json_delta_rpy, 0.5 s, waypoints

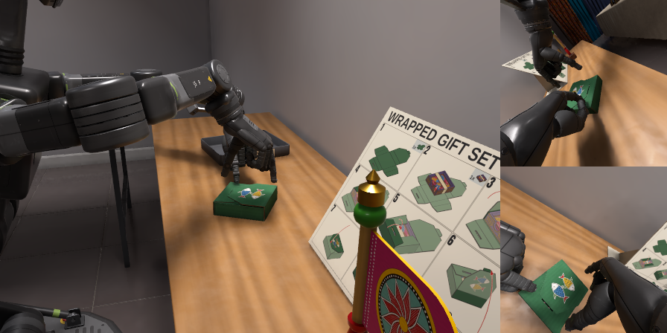R 570 -247 852, -12 5 -99, 93 -33 -13, 65, tips 15 -8 124, 15 101 125, 6 44 74, -9 41 66, -21 39 60. L 579 -103 798, -1 -19 -98, 5 98 -19, 0, tips 33 -78 95, 26 -102 124, 6 -40 64, -10 -38 58, -22 -37 55. Base. Camera 300 -1102 1211, 28 89 -35, 95 -31 -2

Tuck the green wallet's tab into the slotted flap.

{"right": {"position": {"x": -49.8, "y": -26.7, "z": 55.1}, "rotation": {"roll": -0.1, "pitch": 0.1, "yaw": 0.1}, "grip": 0.73, "thumb": {"thumb_x": 0.3, "thumb_y": -3.5, "thumb_z": -1.0}, "index": {"index_x": 0.2, "index_y": 4.4, "index_z": -1.8}, "middle": {"middle_x": 0.0, "middle_y": 0.0, "middle_z": 0.1}, "little": {"little_x": 0.2, "little_y": 0.0, "little_z": 0.1}}, "left": {"position": {"x": -13.6, "y": 52.1, "z": 70.8}, "rotation": {"roll": 0.5, "pitch": 0.0, "yaw": 0.1}, "thumb": {"thumb_x": 0.2, "thumb_y": 0.0, "thumb_z": 0.1}, "index": {"index_x": 2.1, "index_y": -6.7, "index_z": -2.3}, "middle": {"middle_x": 0.0, "middle_y": 0.1, "middle_z": 0.7}, "ring": {"ring_x": -0.1, "ring_y": -0.1, "ring_z": -0.1}, "little": {"little_x": 0.3, "little_y": -0.3, "little_z": 0.5}}}
